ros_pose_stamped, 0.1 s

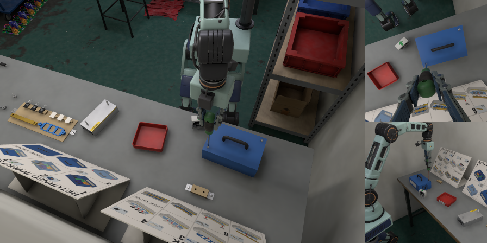R 581 41 250, 0 1 -100, 25 97 1, 30. Base. Camera 976 63 875, -52 -14 -84, -18 98 -5
pose: {position: {x: 0.5805, y: 0.0407, z: 0.2503}, orientation: {x: 0.126, y: 0.992, z: 0.003, w: 0.001}}
gripper: {position: 0.0304}
base: {forward: 0.0000, left: 0.0000, turn_left: 0.000}

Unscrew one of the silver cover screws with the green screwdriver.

pose: {position: {x: 0.5809, y: 0.0385, z: 0.2503}, orientation: {x: 0.370, y: 0.929, z: 0.002, w: 0.001}}
gripper: {position: 0.0000}
base: {forward: -0.0001, left: -0.0002, turn_left: 0.000}
